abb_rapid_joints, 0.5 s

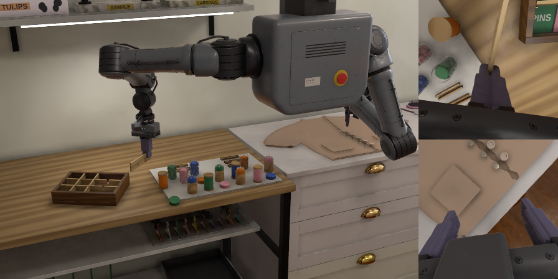R joints -24 12 14 135 62 -91 -27, 307 -471 149, 36 -31 -88, -64 -77 0, 94. L joints 89 60 -113 97 -70 -3 83, 443 396 115, -4 3 -100, 69 73 -1, 4. Torso joints 486. Camera -1267 832 812, 87 -35 -35, -38 -92 -2
T_ROB_R: MoveAbsJ [-23.6,11.7,14.4,135.2,61.6,-90.5,-26.9], vmax, fine, tool0;
T_ROB_R: g_MoveTo 94.0;
T_ROB_L: MoveAbsJ [89.3,60.2,-112.6,97.3,-69.8,-3.2,83.4], vmax, fine, tool0;
T_ROB_L: g_MoveTo 3.8;
Set_torso [485.8];

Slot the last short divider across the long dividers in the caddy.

T_ROB_R: MoveAbsJ [-23.5,11.5,14.5,135.0,61.6,-90.4,-27.3], vmax, fine, tool0;
T_ROB_L: MoveAbsJ [89.3,65.8,-114.4,82.3,-68.5,2.0,76.1], vmax, fine, tool0;
T_ROB_L: g_MoveTo 0.0;
Set_torso [486.7];
